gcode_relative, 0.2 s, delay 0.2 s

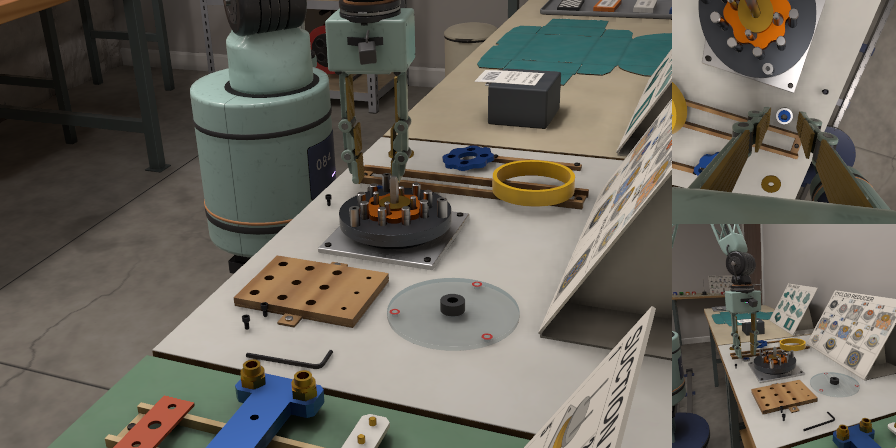R 415 -375 866, 0 -1 -100, -98 -17 0, 49. Base. Camera 934 -1604 1413, -39 81 -43, 91 41 -6

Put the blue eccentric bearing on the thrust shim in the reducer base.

G91 G1 X0.2 Y-0.5 Z-3.0 A0.2 B0.1 C-0.3 S48.9
